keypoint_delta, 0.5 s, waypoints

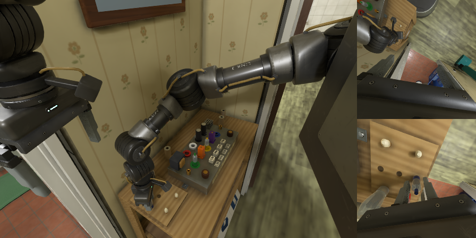R -147 627 349, 0 100 0, -6 0 -100, 34. L -202 218 205, 0 100 0, -28 0 -96, 110. Base. Camera 671, -3 58 82, 100 6 0

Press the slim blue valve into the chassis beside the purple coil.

R500505500497499466501499534 L500500500 B500500500
